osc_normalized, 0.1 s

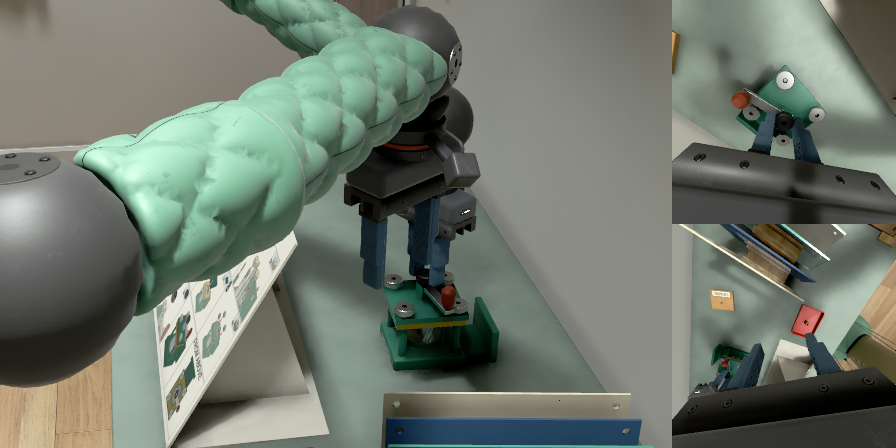R 789 -111 312, 0 0 -100, -77 -64 0, 58. L 873 198 122, 0 -1 -100, -62 78 0, 25. Camera 646 -1041 845, 8 88 -46, 100 -7 2

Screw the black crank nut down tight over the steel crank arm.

[0.000, 0.000, 0.000, 0.000, 0.000, 0.000, -0.06, -0.004, -0.002, -0.001, -0.013, 0.004, -0.328, 0.73]
